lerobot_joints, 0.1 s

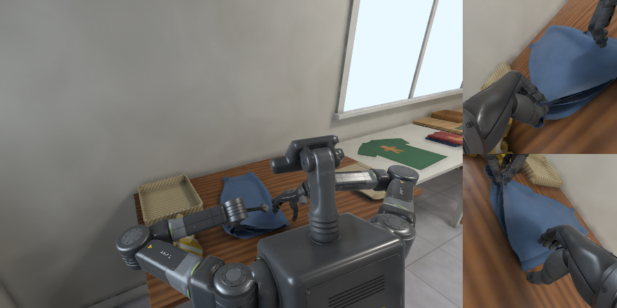R joints 106 59 -88 135 65 -62 47, 447 -126 45, 6 4 -100, 81 58 7, 67, tips 15 5 125, 21 87 126, 4 87 125, -13 87 121, -27 85 110. L joints 98 43 -78 138 45 -91 79, 460 89 57, 17 -4 -98, -96 20 -18, 0, tips 17 -32 123, 21 -44 123, 5 -43 123, -13 -47 122, -28 -49 109. Torso joints 130. Base. Camera -243 322 701, 86 -28 -41, -33 -94 -5
{"right_j1.pos": 106.5, "right_j2.pos": 59.4, "right_j3.pos": -87.6, "right_j4.pos": 135.3, "right_j5.pos": 64.6, "right_j6.pos": -61.9, "right_j7.pos": 47.4, "right_grip.pos": 70, "right_thumb_x.pos": 15.2, "right_thumb_y.pos": 5.4, "right_thumb_z.pos": 124.6, "right_index_x.pos": 21.0, "right_index_y.pos": 87.5, "right_index_z.pos": 125.6, "right_middle_x.pos": 3.9, "right_middle_y.pos": 86.9, "right_middle_z.pos": 125.2, "right_ring_x.pos": -12.8, "right_ring_y.pos": 87.2, "right_ring_z.pos": 121.4, "right_little_x.pos": -27.2, "right_little_y.pos": 85.5, "right_little_z.pos": 110.3, "left_j1.pos": 97.8, "left_j2.pos": 42.8, "left_j3.pos": -78.4, "left_j4.pos": 138.3, "left_j5.pos": 45.2, "left_j6.pos": -90.8, "left_j7.pos": 79.4, "left_grip.pos": 0, "left_thumb_x.pos": 16.5, "left_thumb_y.pos": -32.2, "left_thumb_z.pos": 122.7, "left_index_x.pos": 20.8, "left_index_y.pos": -44.1, "left_index_z.pos": 123.4, "left_middle_x.pos": 4.6, "left_middle_y.pos": -42.6, "left_middle_z.pos": 123.0, "left_ring_x.pos": -12.6, "left_ring_y.pos": -46.7, "left_ring_z.pos": 121.8, "left_little_x.pos": -27.9, "left_little_y.pos": -49.2, "left_little_z.pos": 109.3, "t1.pos": 130.0, "forward.pos": 0.0, "left.pos": 0.0, "turn_left.pos": 0.0}

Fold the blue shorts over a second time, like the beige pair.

{"right_j1.pos": 105.8, "right_j2.pos": 58.0, "right_j3.pos": -87.9, "right_j4.pos": 133.6, "right_j5.pos": 64.0, "right_j6.pos": -61.6, "right_j7.pos": 47.2, "right_grip.pos": 63, "right_thumb_x.pos": 15.2, "right_thumb_y.pos": 9.3, "right_thumb_z.pos": 124.6, "right_index_x.pos": 21.0, "right_index_y.pos": 83.6, "right_index_z.pos": 125.6, "right_middle_x.pos": 3.9, "right_middle_y.pos": 83.5, "right_middle_z.pos": 125.2, "right_ring_x.pos": -12.8, "right_ring_y.pos": 84.7, "right_ring_z.pos": 121.4, "right_little_x.pos": -27.7, "right_little_y.pos": 86.4, "right_little_z.pos": 109.5, "left_j1.pos": 97.8, "left_j2.pos": 42.8, "left_j3.pos": -78.4, "left_j4.pos": 138.3, "left_j5.pos": 45.3, "left_j6.pos": -90.8, "left_j7.pos": 79.4, "left_grip.pos": 0, "left_thumb_x.pos": 20.4, "left_thumb_y.pos": -68.9, "left_thumb_z.pos": 103.7, "left_index_x.pos": 17.4, "left_index_y.pos": -24.5, "left_index_z.pos": 111.3, "left_middle_x.pos": 5.3, "left_middle_y.pos": -34.7, "left_middle_z.pos": 118.1, "left_ring_x.pos": -12.6, "left_ring_y.pos": -47.3, "left_ring_z.pos": 121.8, "left_little_x.pos": -27.7, "left_little_y.pos": -50.0, "left_little_z.pos": 109.3, "t1.pos": 130.0, "forward.pos": 0.0, "left.pos": 0.0, "turn_left.pos": 0.0}
